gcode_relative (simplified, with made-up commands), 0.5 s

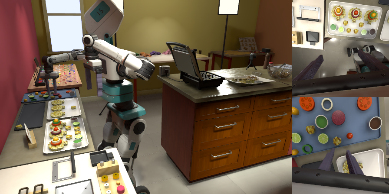R 390 -407 70, -1 -1 -100, -81 59 0, 43. L 330 339 277, 0 0 -100, 0 -100 0, 128. Base. Camera 749 1414 648, -54 -77 -34, -82 57 0

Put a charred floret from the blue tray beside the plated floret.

T1 G91 G1 X-4.7 Y-30.2 Z-12.0 A0.4 B-0.7 C4.4 S42.6
